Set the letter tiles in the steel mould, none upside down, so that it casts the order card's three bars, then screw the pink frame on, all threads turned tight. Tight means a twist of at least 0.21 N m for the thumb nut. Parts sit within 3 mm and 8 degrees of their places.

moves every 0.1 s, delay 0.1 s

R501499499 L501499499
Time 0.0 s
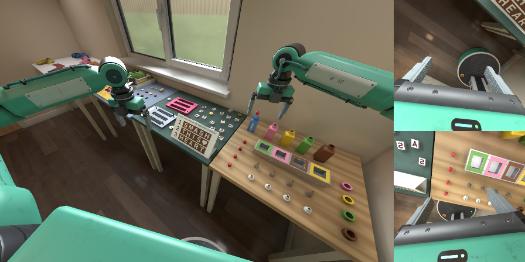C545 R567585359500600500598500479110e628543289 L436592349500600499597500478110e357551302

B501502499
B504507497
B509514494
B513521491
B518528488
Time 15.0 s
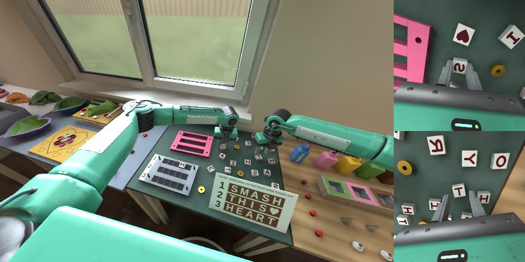C545 R578638351500600500600500507039e638566280 L534647367500600500599500487027e445574344

L499498499
L499492499
L497485500500502500500
L489480502500510500500e492488502
L479480503500519500500e481487502
L464482504500528500500e468487502
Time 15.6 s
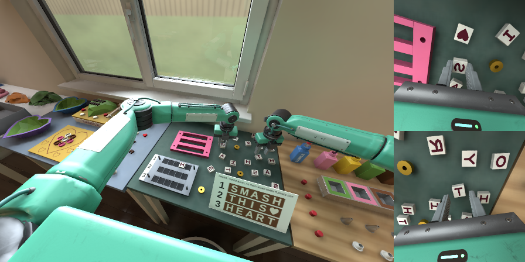C545 R578638351500600500600500507039e638566280 L533642367500600500598500482027e443571344

L451487502500533500500
L445490497500536500500
L446492489500537501500
L450494480500538501500
L455496472500538501500e457492490
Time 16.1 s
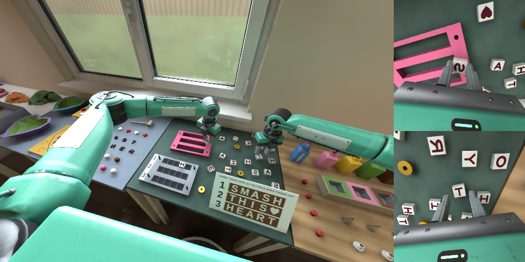C545 R578637351500600500600500507039e638566280 L510635367501600501572500431027e420565343

Re499499501 L461498465500538501500
L467499458500538501500
L474501452500538501500
L480504450499536501500
L488505457499531501500
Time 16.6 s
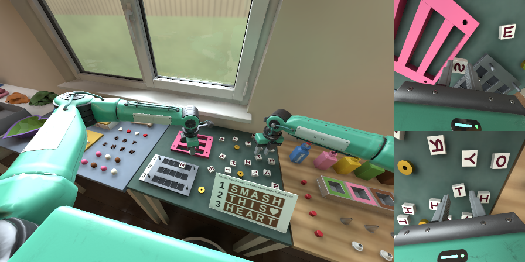C545 R578638351500600500600500507039e638567280 L491635348500600501512501401027e399563337

L494507466500526501500
L498508479500518500500
L499508489500510500500
L500504496500504500500
L500501499
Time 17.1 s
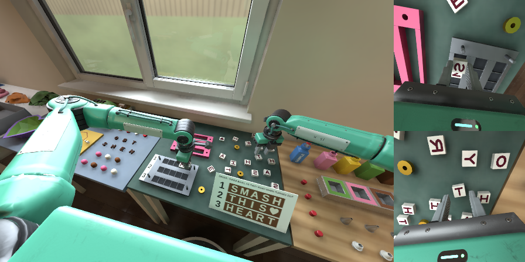C545 R578638351500600500600500507039e638567280 L487639333500600500471500404027e396565336

hold
L500499499500500500500
L500499499
hold
L500499500
L501499500
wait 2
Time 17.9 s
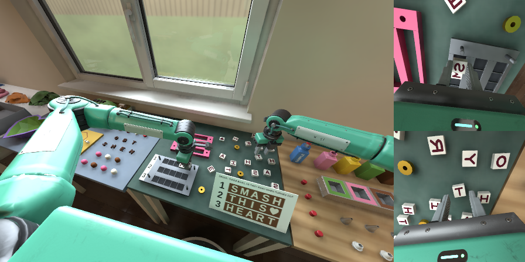C545 R578638351500600500600500507039e638567280 L487639333500600500470500405027e396565336

hold
R499508499 L499502499
R499517500 L499504500
R499520500 L499508500
R500515499 L499510499
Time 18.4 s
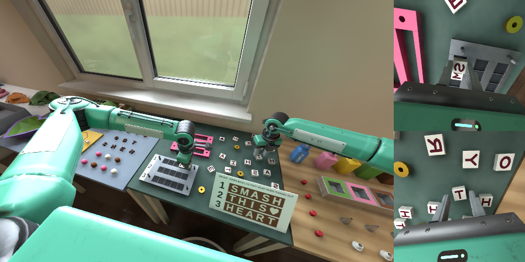C545 R578643351500600500600500507039e637568281 L487640334500600500470500405027e397566336

R500508498 L499510498
R500503499 L500507499
L500504499
hold
hold
hold
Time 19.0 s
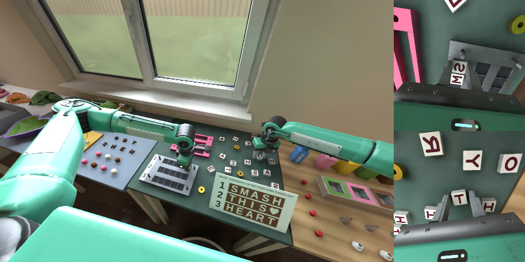C545 R578646351500600500600500507039e637571281 L487644334500600500470500405027e397568336

hold
hold
hold
R500499499500499500477 L500501499500500500510
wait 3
R500495499 L499496499
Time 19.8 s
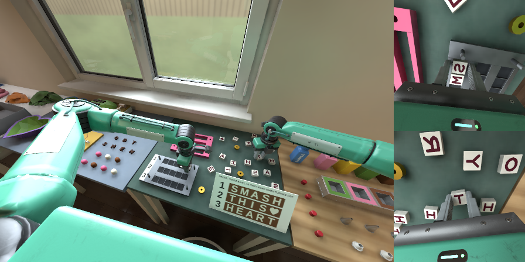C545 R578646351500600500600500508027e637571281 L487645333500600500470500405037e397568336

R500488499 L499489499
R498477499500501500500 L499480505
R493466497500502500500 L497474515500500500503
R481461494500503500500e498481505 L494471528e493482497
R464462489500505500500 L491472541e494483498
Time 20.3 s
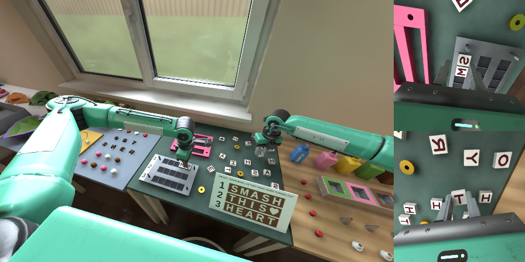C545 R576636350500600500600500506027e638567281 L487636338500600500470500405040e395565336

R450469485500506500500 L489473549500501500500
R442479483500506500500 L489475552
R439488482500506500500 L489476553
R439494481499506500500 L489477553e505488502
R439498481500506500500 L489477554
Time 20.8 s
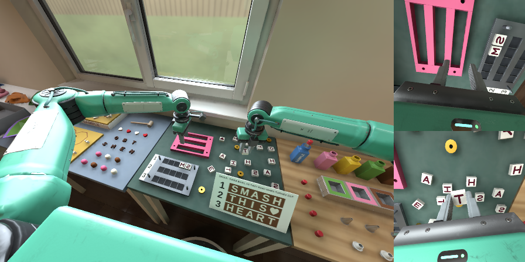C545 R550624342500600501600500495027e629561290 L482623364500600499469499405040e393558334

R439500481500506501500 L490478554
R439503481500506501500e460503528 L490479553501501500500
R439505481500506501500e457503527 L490479553
R439507481500505500500 L491480549
R440509481500505500500 L492484540
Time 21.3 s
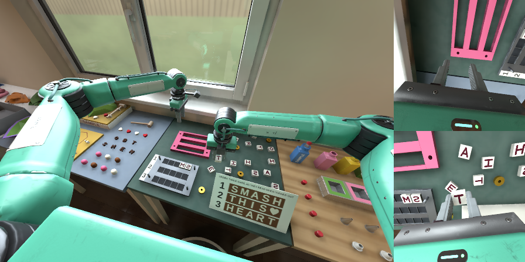C545 R518626332500600500599500484027e610562304 L476613392500600499468499405040e399553337

R440511482500506500500 L494489529
R441513482501507501500 L497493519
R448516483501506501500 L499495510
R459518486500505501500 L500497503
R473517491500504500500
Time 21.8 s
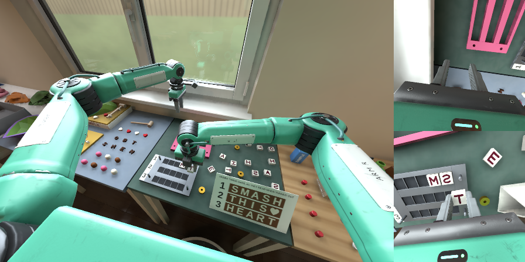C545 R489633323500600500597500474027e583567315 L474609404501600500468500405040e406552339

R487514495500503500500
R496510497
hold
hold
hold
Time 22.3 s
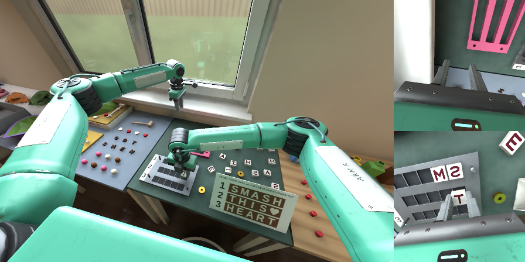C545 R483639322500600500596500471027e575571316 L474609404500600500468500405040e406552339

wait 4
R501499499
hold
hold
R501501498
R502504498
R502508498501499500500
R501510499
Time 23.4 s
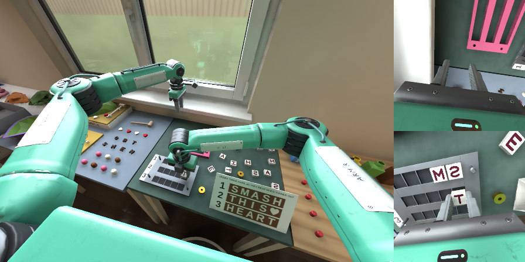C545 R484640322500600500596500471027e576572316 L474609404500600500468500405040e406552339

R500510499
R500508499
R501504499
R501501499
hold
